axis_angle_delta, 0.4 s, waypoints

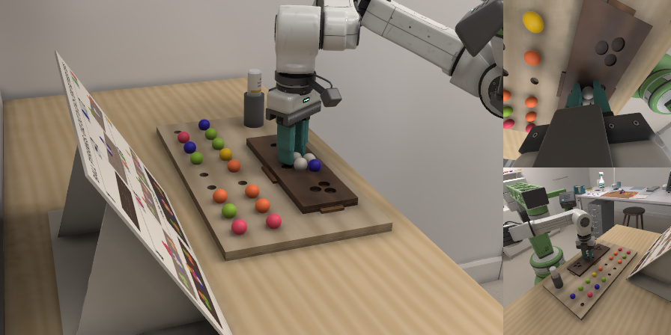R 770 82 45, 0 0 -100, -73 -69 0, 24. Camera 954 1120 532, -10 -89 -44, -99 10 1

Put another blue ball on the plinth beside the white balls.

position: 0.0 0.0 0.3; rotation: 0.04 -0.95 -0.32 0.2; gripper: 3.5
